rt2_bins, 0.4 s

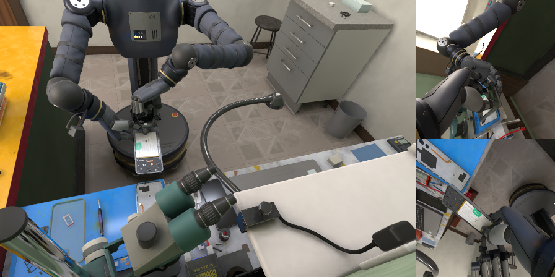R 609 -79 891, 7 99 -14, -4 -14 -99, 3, tips 20 55 118, 22 71 129, 5 75 126, -9 78 116, -30 64 111. L 591 -73 907, 40 -10 -91, 5 100 -8, 20, tips 17 -23 126, 21 -73 126, 6 -43 74, -10 -40 66, -21 -39 60. Camera 1109 -124 1427, -59 31 -74, 31 94 14

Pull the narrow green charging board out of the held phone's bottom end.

0 128 128 128 128 128 128 255 128 128 128 128 128 128 128 128 128 128 128 128 128 128 128 127 128 129 128 128 128 243 128 128 128 128 128 128 128 128 128 128 128 128 128 128 128
